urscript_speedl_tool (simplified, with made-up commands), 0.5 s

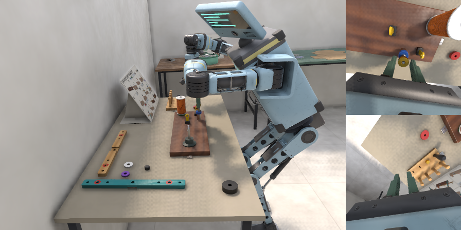R 103 406 1713, 0 100 -1, -55 -1 -84, 20. L 106 499 1336, 0 100 0, 12 0 99, 36. Base. Camera 617, -3 38 92, 100 7 0

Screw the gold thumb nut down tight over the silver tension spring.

right: speedl(in_tool([0.000, 0.000, 0.000, 0.00, 0.00, 0.00]), a=5)
right: rq_move(209)
left: speedl(in_tool([0.000, 0.000, 0.001, 0.00, 0.00, -2.21]), a=5)
left: rq_move(171)
set_base([0.000, 0.000, 0.000])
